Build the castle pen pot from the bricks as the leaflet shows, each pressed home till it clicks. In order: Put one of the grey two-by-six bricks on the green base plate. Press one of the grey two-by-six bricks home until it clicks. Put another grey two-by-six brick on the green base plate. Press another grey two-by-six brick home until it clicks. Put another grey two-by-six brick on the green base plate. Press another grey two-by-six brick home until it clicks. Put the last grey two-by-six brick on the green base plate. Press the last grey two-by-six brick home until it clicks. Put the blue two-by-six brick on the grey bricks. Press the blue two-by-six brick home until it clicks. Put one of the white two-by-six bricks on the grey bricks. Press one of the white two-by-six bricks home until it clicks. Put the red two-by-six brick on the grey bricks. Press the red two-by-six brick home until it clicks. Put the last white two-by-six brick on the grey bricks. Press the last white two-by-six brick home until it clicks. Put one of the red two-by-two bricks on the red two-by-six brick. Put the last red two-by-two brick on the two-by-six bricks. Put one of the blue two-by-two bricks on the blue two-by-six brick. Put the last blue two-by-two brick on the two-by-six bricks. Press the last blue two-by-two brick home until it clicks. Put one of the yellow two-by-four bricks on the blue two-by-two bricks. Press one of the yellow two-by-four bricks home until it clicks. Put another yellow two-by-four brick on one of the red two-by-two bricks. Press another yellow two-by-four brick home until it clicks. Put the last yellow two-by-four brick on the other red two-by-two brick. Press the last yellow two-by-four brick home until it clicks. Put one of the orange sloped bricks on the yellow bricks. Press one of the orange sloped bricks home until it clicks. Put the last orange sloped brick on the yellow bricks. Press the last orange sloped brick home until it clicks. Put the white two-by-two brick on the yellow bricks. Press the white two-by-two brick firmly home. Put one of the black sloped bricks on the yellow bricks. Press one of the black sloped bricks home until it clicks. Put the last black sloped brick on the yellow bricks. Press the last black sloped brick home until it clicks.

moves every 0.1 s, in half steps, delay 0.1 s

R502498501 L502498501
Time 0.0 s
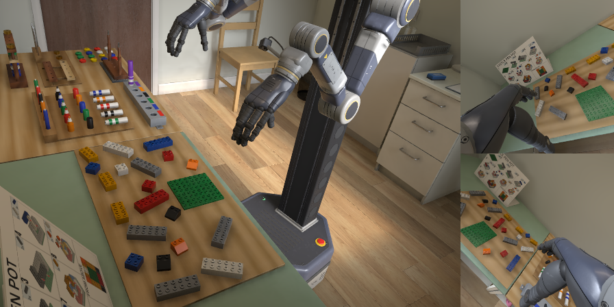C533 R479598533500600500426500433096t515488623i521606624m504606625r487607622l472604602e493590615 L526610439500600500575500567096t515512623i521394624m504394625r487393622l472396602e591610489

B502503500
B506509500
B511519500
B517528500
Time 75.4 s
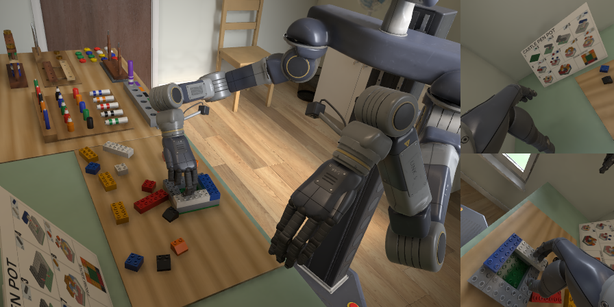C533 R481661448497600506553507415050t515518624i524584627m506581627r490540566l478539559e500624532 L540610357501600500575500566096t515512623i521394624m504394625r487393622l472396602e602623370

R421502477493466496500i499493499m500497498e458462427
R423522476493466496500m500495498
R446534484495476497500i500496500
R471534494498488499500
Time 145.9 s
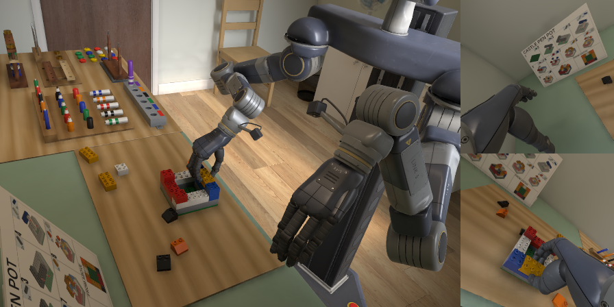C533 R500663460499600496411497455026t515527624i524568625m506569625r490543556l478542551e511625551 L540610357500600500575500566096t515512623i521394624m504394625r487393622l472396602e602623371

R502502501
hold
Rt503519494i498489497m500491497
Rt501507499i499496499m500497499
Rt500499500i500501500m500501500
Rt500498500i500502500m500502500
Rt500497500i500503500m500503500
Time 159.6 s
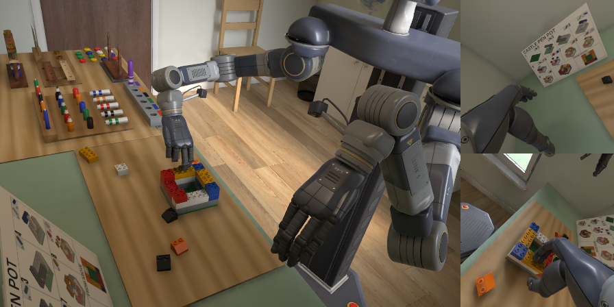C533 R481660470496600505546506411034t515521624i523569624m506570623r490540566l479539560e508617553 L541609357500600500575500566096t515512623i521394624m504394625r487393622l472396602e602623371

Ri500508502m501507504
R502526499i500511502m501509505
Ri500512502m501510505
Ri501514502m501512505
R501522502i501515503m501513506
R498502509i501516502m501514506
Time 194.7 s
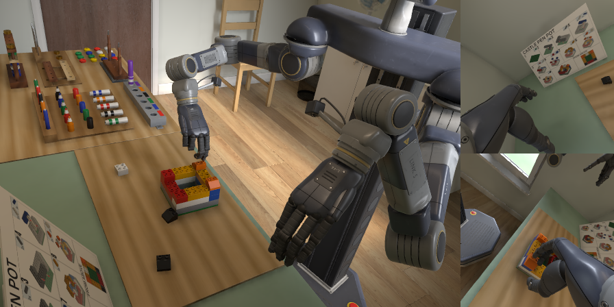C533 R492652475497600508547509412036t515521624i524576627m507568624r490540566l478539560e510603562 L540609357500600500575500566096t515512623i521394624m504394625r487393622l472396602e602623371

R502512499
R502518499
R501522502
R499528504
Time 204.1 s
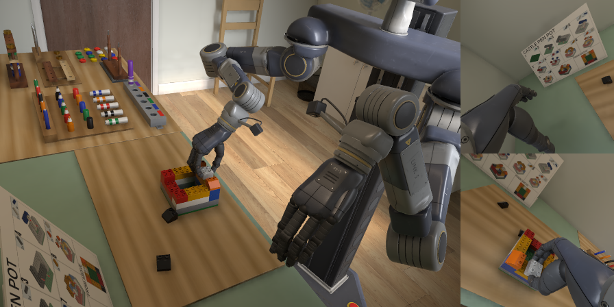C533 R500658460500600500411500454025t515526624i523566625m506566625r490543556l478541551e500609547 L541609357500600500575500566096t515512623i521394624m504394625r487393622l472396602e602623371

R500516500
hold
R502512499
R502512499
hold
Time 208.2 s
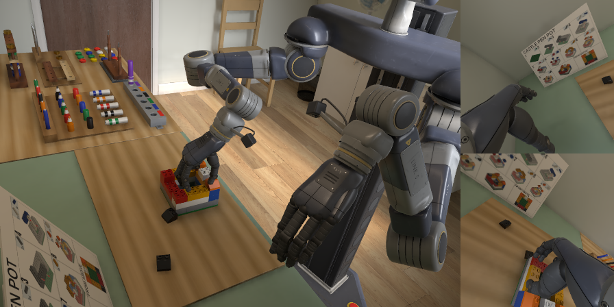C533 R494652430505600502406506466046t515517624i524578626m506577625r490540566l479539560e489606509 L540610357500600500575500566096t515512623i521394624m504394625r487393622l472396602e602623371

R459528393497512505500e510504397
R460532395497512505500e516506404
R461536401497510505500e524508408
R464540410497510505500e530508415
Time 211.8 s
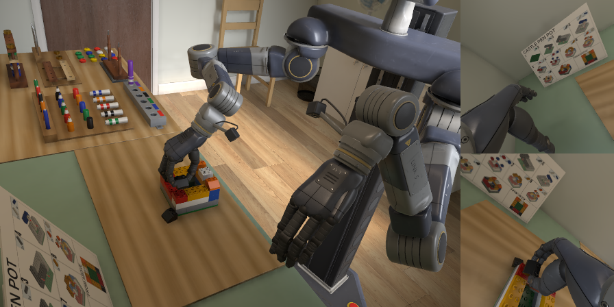C533 R483651439500600500411500454026t515525624i524566626m506567625r490542556l478542551e491604529 L540610357500600500575500566096t515512623i521394624m504394625r487393622l472396602e602623371

hold
R500506500
R500522500499500502500
R502530499
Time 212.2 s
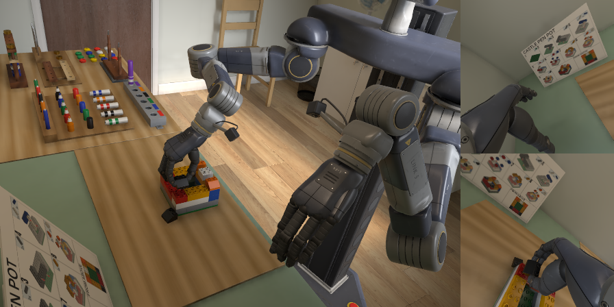C533 R483652439500600500411500454026t515525624i524566626m506567625r490543556l478542551e491605529 L540610357500600500575500566096t515512623i521394624m504394625r487393622l472396602e602623371

R502528501
R502520499
R501508498
R500502500
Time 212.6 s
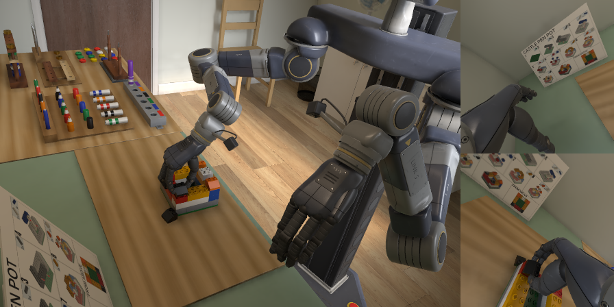C533 R483658439499600499411499454026t515525624i524566626m506567625r490543556l478542551e492608529 L540610357500600500575500566096t515512623i521394624m504394625r487393622l472396602e602623371

R499500502
R501500504
R503500503
R505500503
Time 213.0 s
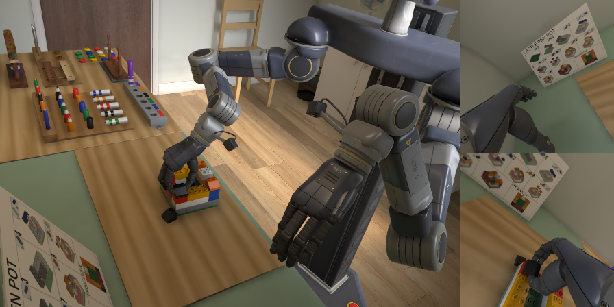C533 R483658439499600499411499454026t515525624i524566626m506567625r490543556l478542551e492608529 L540610357500600500575500566096t515512623i521394624m504394625r487393622l472396602e602623371

R506502500
R504506499502500501500t503532488i498483494m499486494
R504512499505500503500t503534487i498482494m499485494
R502514499505500503500
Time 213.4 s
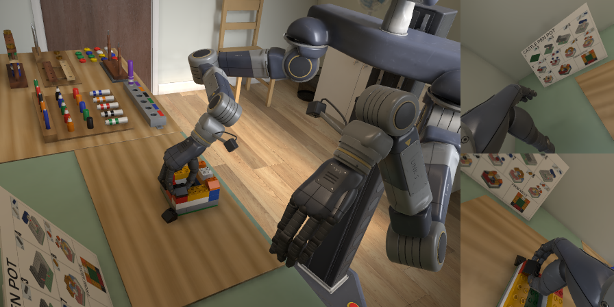C533 R483658439498600500411498455026t515526624i524566625m506566625r490543556l478542551e492608528 L540609357500600500575500566096t515512623i521394624m504394625r487393622l472396602e602623371

R502512499504500501500
Re497496490
hold
hold
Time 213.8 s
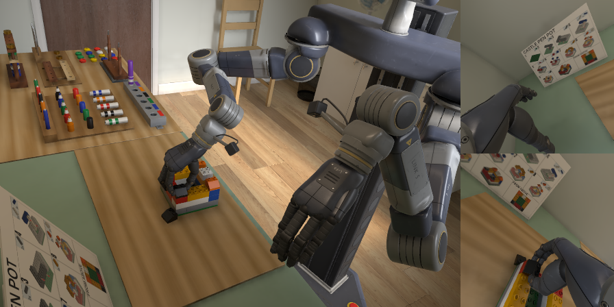C533 R483659439497600502411499455025t515526624i524566625m506566625r490543556l478542551e491607527 L541610357500600500575500566096t515512623i521394624m504394625r487393622l472396602e602623371

Rt502518495i499491497m500492497
R502506501t500499500i500499500m500499500
R502504501t500498500i500501500m500501500
R502502499t500497500i500502500m500502500
R502500501t500497500i500504500m500504500
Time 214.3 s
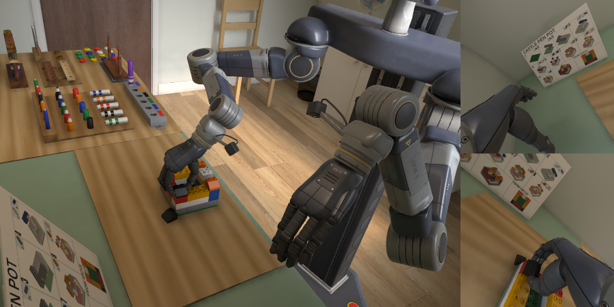C533 R483659439497600503411499455029t515524624i524568626m506568625r490543556l478542551e491607527 L540610357500600500575500566096t515512623i521394624m504394625r487393622l472396602e602623371

R502494501500498500500t500496500i500506500m500505500r500499502l500499501
R501476502500494500500i500504500r500496504l501498505
R499458502500486500500r500499505l500499504
R500464506499470498500t501500501r500499503l501498504e503472534
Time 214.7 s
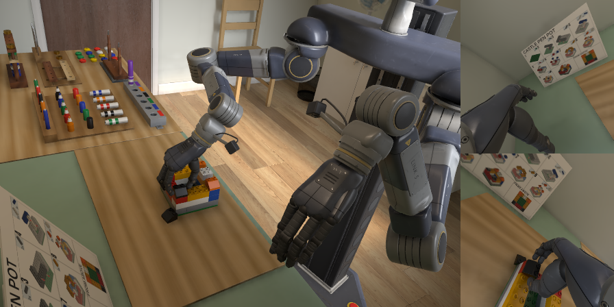C533 R483656439498600503412499452038t514520624i524573626m506573625r490541559l478540554e491605528 L540610357500600500575500566096t515512623i521394624m504394625r487393622l472396602e602623371

R498478509499452498500r500501504l500499504e511472553
R497486511501436498500l501499504
R495490512503426495500r500501503l500500503
R494492510503424495500r500500502
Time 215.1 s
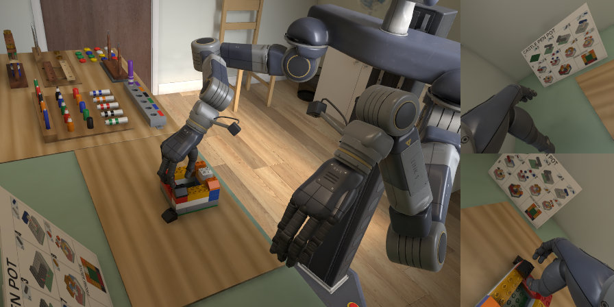C533 R482651441499600503438502421038t515520625i524573625m506573625r490541563l479539558e494599540 L540610357500600500575500566096t515512623i521394624m504394625r487393622l472396602e602623371

R494492510503424497500
R494494510504422499500r500499501
R497498511503422497500r500499501
R499502511503424497500
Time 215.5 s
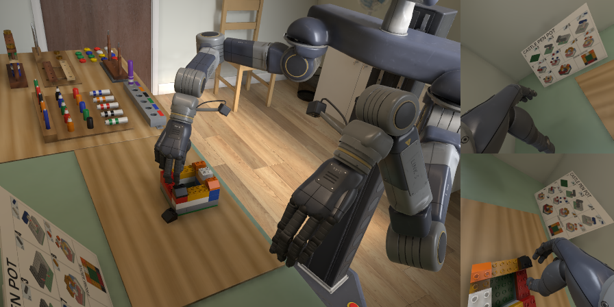C533 R481650443499600506492506400038t515520625i524573625m506573625r490541565l478539559e495599542 L540610357500600500575500566096t515512623i521394624m504394625r487393622l472396602e602623371

R500504508504428499500
R500508508504440501500e486508465
R500510506502456501500e487500470
R501510504502476501500e495506483
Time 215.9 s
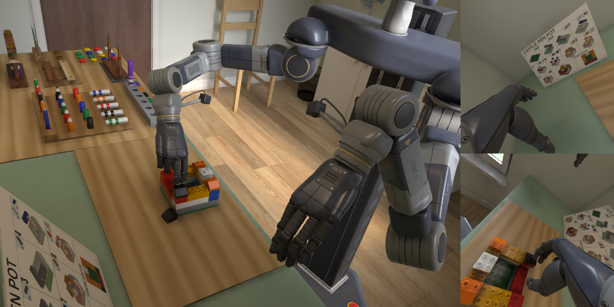C533 R480651445497600507540508409038t515520625i524573625m506573625r490540566l478539559e493602536 L540610357500600500575500566096t515512623i521394624m504394625r487393622l472396602e602623371

R502512501e497504488
R502516501e499504496
R502518501500500500500e501512498
R501520502
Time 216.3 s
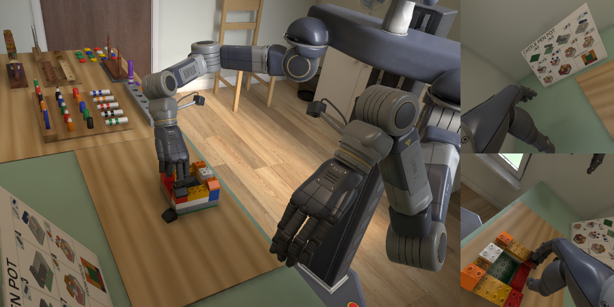C533 R480653445496600507546508411037t515520625i524571625m506573625r490540566l478539559e493603535 L541610357500600500575500566096t515512623i521394624m504394625r487393622l472396602e602623371

R501524504i500503501m501501501
R499528504
R500532506i500505502
Ri500507502
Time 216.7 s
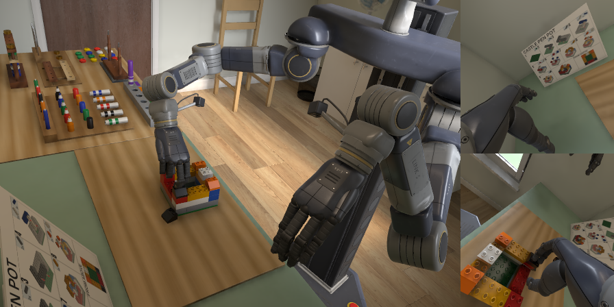C533 R480654444497600505546506411034t515520625i524569624m506571624r490540566l478539559e493604535 L541609357500600500575500566096t515512623i521394624m504394625r487393622l472396602e602623371

Rm500504502
Ri500510503m500505503
Ri500511503
R496526509i501512503m501506503
R493504512i501513503m501507503
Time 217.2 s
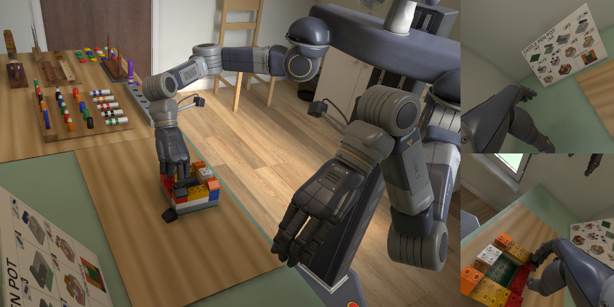C533 R480654444497600505546506411034t515520625i523568624m506571625r490540566l478539559e493604535 L541610357500600500575500566096t515512623i521394624m504394625r487393622l472396602e602623371

R493482512t500498500i501516502m501509502
R497474490502494501500t500497500i500514500m500507501
R501472468496486499500i500501499m500502499e482482459
R503488451495480495500i500494499m499498499
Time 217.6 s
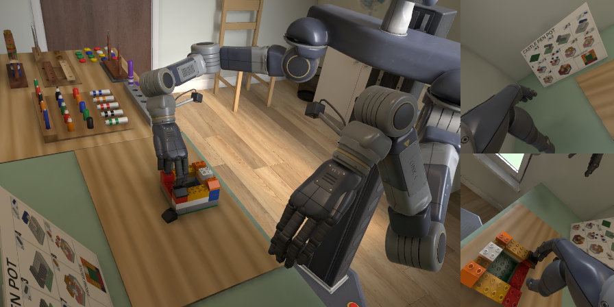C533 R479650443497600506549507413049t515518625i524585626m507580627r490540566l478539559e491602531 L540610357501600500575500566096t515512623i521394624m504394625r487393622l472396602e602623371

R501504446495478495500i500492499m499496498
R500516456495482495500m500497499
R501520473495488497500
R501512487498494499500
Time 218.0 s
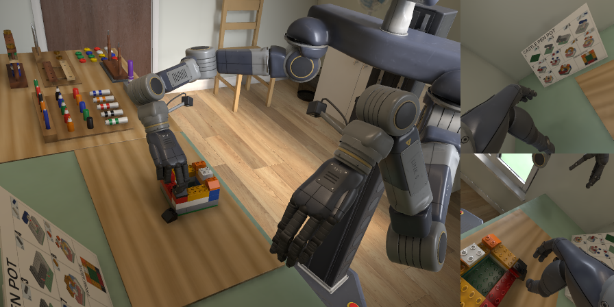C533 R479652433500600502561501421044t515517625i524577625m506577625r490540566l478539559e489604521 L540610357500600500575500566096t515512623i521394624m504394625r487393622l472396602e602623371

hold
hold
hold
R504510501499498502500
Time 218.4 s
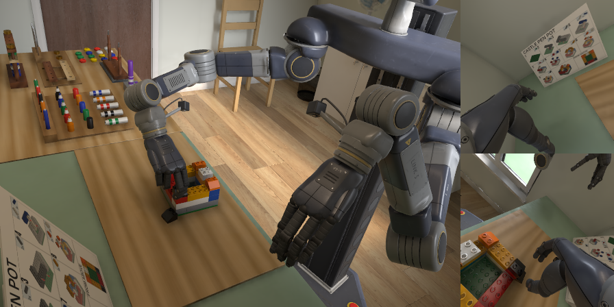C533 R479653432501600501563500422044t515517625i524577625m507576625r490540566l478539559e489605520 L540609357500600500575500566096t515512623i521394624m504394625r487393622l472396602e602623371

R506520500499496502500
R504530501
R502536499
R502540499e502512493
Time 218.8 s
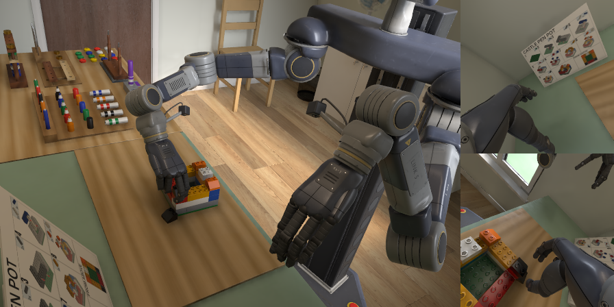C533 R479658432500600500564501423044t515517625i524577625m507576625r490540566l478539559e490608519 L540610357500600500575500566096t515512623i521394624m504394625r487393622l472396602e602623371

R502540501
R502538501
R502538501
R501538502
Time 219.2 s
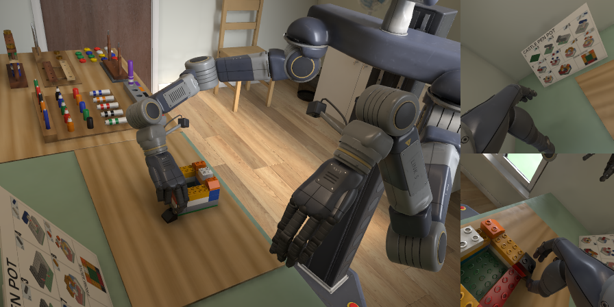C533 R479667432500600500564501423044t515517625i524577625m507576625r490540566l478539559e491612519 L540610357500600500575500566096t515512623i521394624m504394625r487393622l472396602e602623371

R502538501t500504499i500496500m500496500
R502526499t500505499i500495500m500495500
R502514499t500509500i500492500m500492500
Rt500502500i500499500m500499500
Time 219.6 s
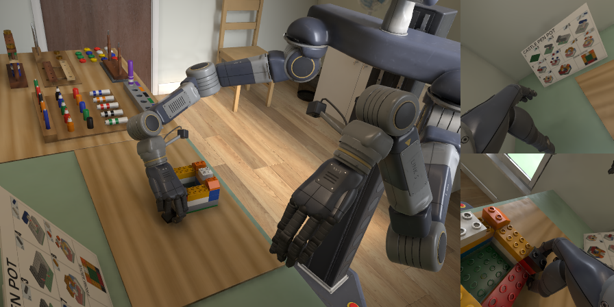C533 R479674432500600500564501423036t515521624i524573625m507572625r490540566l478539559e492615518 L540610357500600500575500566096t515512623i521394624m504394625r487393622l472396602e602623371

R502502501t501513497i499494499m499494498r500500498l501500499
R502500501t502525492i499487497m499488496r500500497l501500497
R502496501t501520495i499489498m500489497
R500492500t501519495i499489498r500500497l501500497
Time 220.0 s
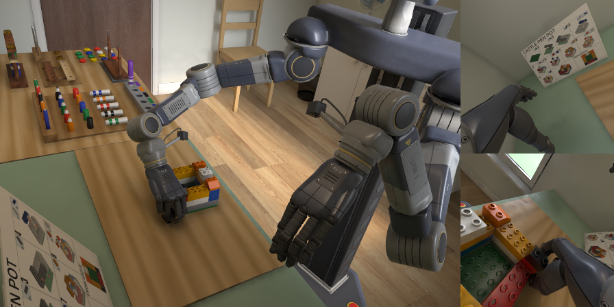C533 R479674432500600500564501423026t515527623i524569625m506569625r490540563l479539557e492615518 L540610357500600500575500566096t515512623i521394624m504394625r487393622l472396602e602623371

R497486497t502521493i498489497m500489496r500500497
R496472495m499489496l500500498
R495456495t502521493i499489497r500500497l500500498e490474493
R497434497l500500498e487462497
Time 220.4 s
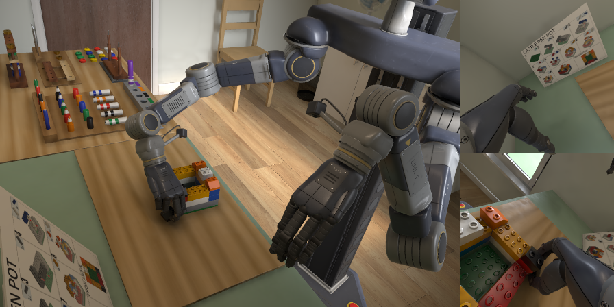C533 R478670431500600500564501423026t515527624i523569625m506568625r490540560l479539555e491612517 L540610357500600500575500566096t515512623i521394624m504394625r487393622l472396602e602623371

R500418500500502500500e488460501
R502420506500510500500r499501498l500501498e492462515
R499432513500522500500
R496454524500544500500
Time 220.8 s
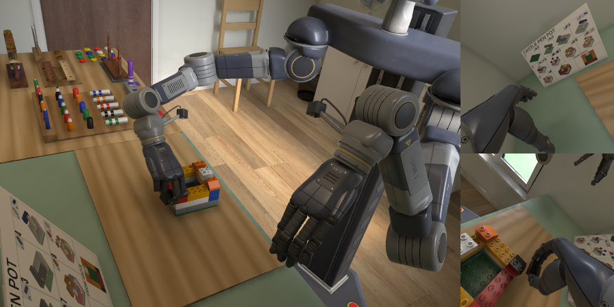C533 R478654431499600501560501420026t515527624i524568625m506568625r490541558l479540552e489604521 L540610357500600500575500566096t515512623i521394624m504394625r487393622l472396602e602623371

R495474535500564500500r500501499l500501499
R496486543498574501500t502522493i498488497e525486587
R496490545498580501500t503526491i498487496m499487495r500501499l500501499e528474584
R496492545500584500500t503529489i498485495m499485494r500502499e526464571
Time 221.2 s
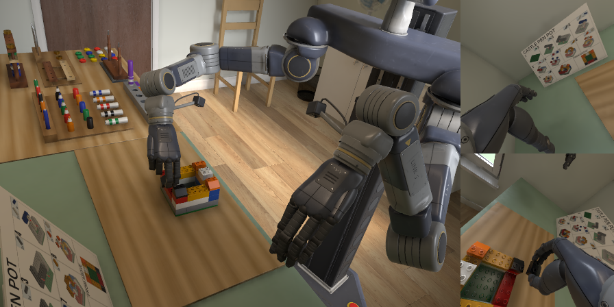C533 R476648439499600500515501401026t515527624i523568625m506568625r490542557l478541551e494600540 L540610357500600500575500566096t515512623i521394624m504394625r487393622l472396602e602623371

R496494543500584500500t503530488i498484495l500501500e522458556
R496496543498584501500
R496498543498584499500
R496502543499582498500t503529489
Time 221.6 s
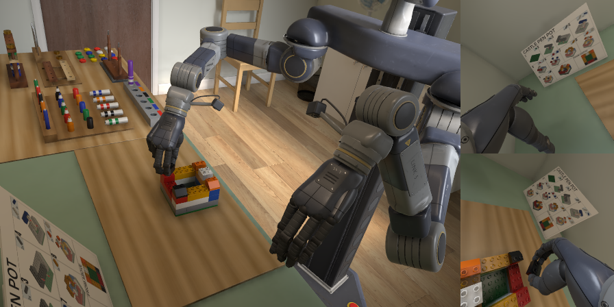C533 R475648449499600500453500412025t515528624i523568625m505568625r490543556l478542551e499593550 L540610357500600500575500566096t515512623i521394624m504394625r487393622l472396602e602623370

R495506541500578500500
R495512533500566500500t503527490i499486496m500487495
R496516524500548500500t502526491
R499510513500526500500t502522493i499488497m500489496
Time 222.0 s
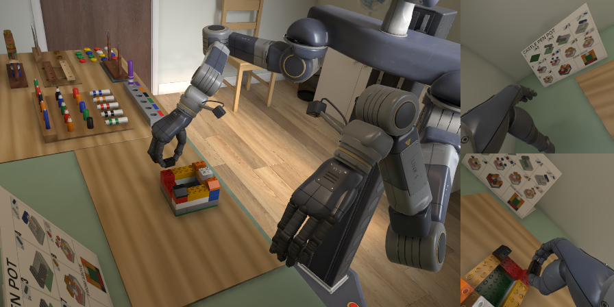C533 R473650457500600500415500448026t515528624i523568625m506568625r490543556l478542551e499596550 L540610357500600500575500566096t515512623i521394624m504394625r487393622l472396602e602623370

Rt501516495i500491497m500492497
R502500501i500492498
hold
Rt501519495i499490498m500491497
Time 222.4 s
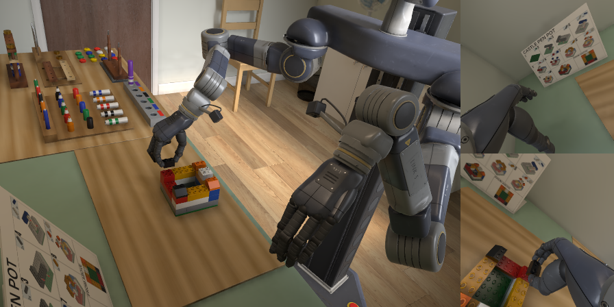C533 R473651458500600500411500454026t515527624i524568625m506568625r490543556l478542551e499596550 L540610357500600500575500566096t515512623i521394624m504394625r487393622l472396602e602623370

Rt501521493i499489497m500490496
R502508501t502523493i498487497m500488496
R504524501502498499500e499506498
R504532501e499508498
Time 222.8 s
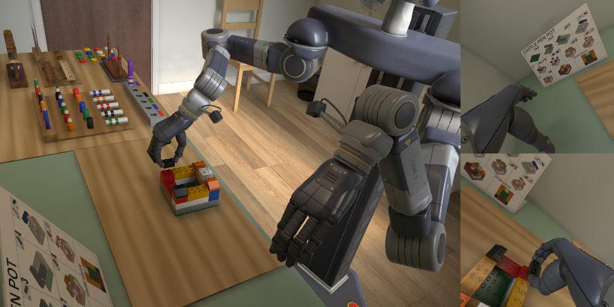C533 R473652458500600500411500454026t515527624i524568625m507568625r490543556l478542551e499597549 L540610357500600500575500566096t515512623i521394624m504394625r487393622l472396602e602623371

R504530501i499488497
R504520499
R501508498t502522494i499489497m499489497
R500502500t503523493m499489496
